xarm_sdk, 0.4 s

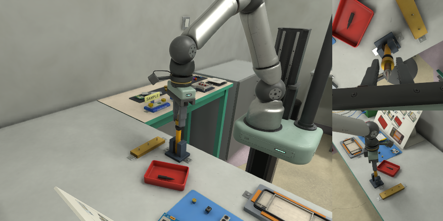R 490 -133 939, 0 0 -100, -46 -89 0, 32. Camera 992 252 1255, -69 -60 -41, -67 75 2
arm.set_servo_cartesian([489.5, -132.7, 938.9, 179.8, 0.0, -27.2])
arm.set_gripper_position(249)

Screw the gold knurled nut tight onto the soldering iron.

arm.set_servo_cartesian([490.3, -133.2, 939.7, 179.8, 0.1, -6.8])
